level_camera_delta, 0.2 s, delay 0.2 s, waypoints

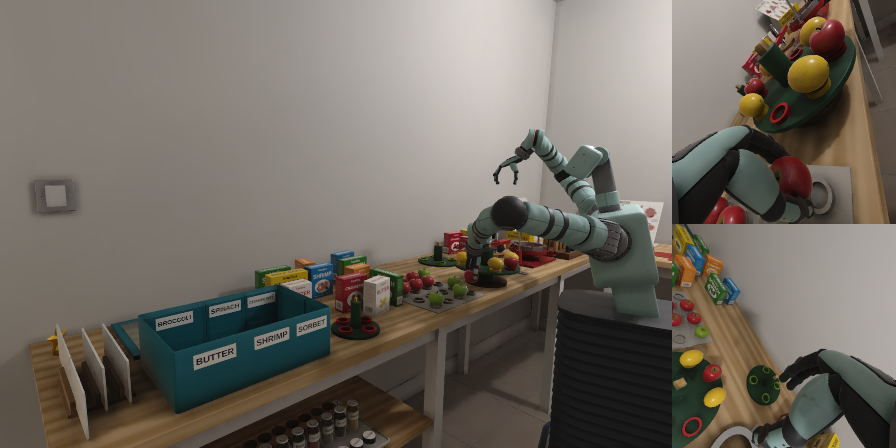R 717 66 1678, 0 100 0, -83 0 56, 55, tips 13 5 104, 18 73 105, 3 73 105. L 512 404 1435, 0 100 0, -7 0 -100, 45, tips 13 -8 105, 18 -65 105, 3 -66 105. Base. Camera 479, 0 15 99, 100 -1 0

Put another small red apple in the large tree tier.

R500500501500500500501t500500500i500500500m500500500 L522400526500499500486t501488499i500508499m500505499 B500499500
